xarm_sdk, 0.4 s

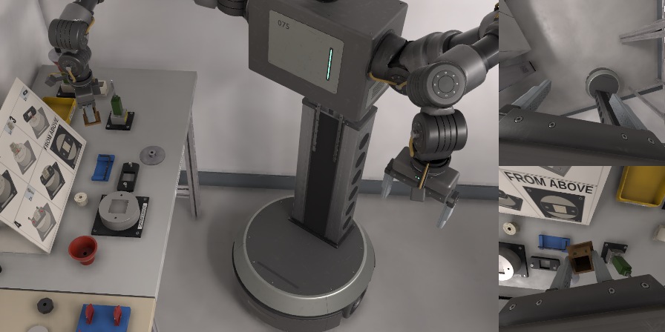R 428 -540 148, 0 0 -100, -58 -81 0, 35. L 416 445 464, 0 0 -100, 0 -100 0, 110. Camera 1184 621 1413, -52 -39 -76, -60 80 0
right.set_servo_cartesian([428.5, -539.6, 148.3, -179.9, 0.1, -35.5])
right.set_gripper_position(271)
left.set_servo_cartesian([415.7, 444.7, 463.8, 180.0, 0.0, 0.0])
left.set_gripper_position(850)

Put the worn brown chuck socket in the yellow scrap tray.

right.set_servo_cartesian([388.0, -641.3, 149.1, -180.2, -0.2, -52.4])
right.set_gripper_position(198)
left.set_servo_cartesian([415.5, 445.0, 463.9, 180.0, 0.0, 0.0])
